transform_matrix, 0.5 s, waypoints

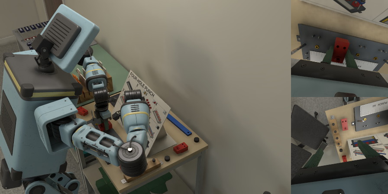R 341 -295 241, 0 0 -100, 1 100 0, 110. L 322 37 59, -1 0 -100, -1 -100 0, 36. Base. Camera -168 -1279 1280, 40 69 -60, 85 -53 -4
right matrix: -1.000 0.009 0.003 0.341 0.009 1.000 0.001 -0.295 -0.003 0.001 -1.000 0.241; gripper: 0.110
left matrix: 1.000 -0.011 -0.008 0.322 -0.011 -1.000 0.000 0.037 -0.008 0.000 -1.000 0.059; gripper: 0.036
base: 0.000 0.000 0.000

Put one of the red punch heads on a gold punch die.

right matrix: -1.000 0.009 0.003 0.341 0.009 1.000 0.000 -0.295 -0.003 0.000 -1.000 0.241
left matrix: 1.000 -0.011 -0.008 0.322 -0.011 -1.000 -0.001 0.037 -0.008 0.001 -1.000 0.041; gripper: 0.026
